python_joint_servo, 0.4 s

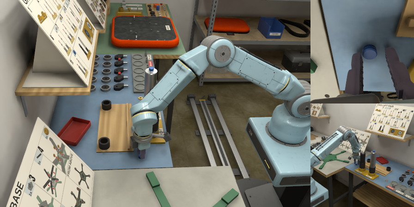R joints 5 57 22 80 -39 55 -6, 666 78 23, 0 0 -100, 26 -96 0, 30. Torso joints 470. Camera 740 858 848, -11 -80 -59, -99 10 6
arm.servo_j([0.085, 1.002, 0.377, 1.395, -0.687, 0.966, -0.098])
arm.gripper.move(0.030)
torso.move(0.470)

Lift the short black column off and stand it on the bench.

arm.servo_j([0.132, 0.891, 0.393, 1.372, -0.673, 1.115, -0.216])
arm.gripper.move(0.062)
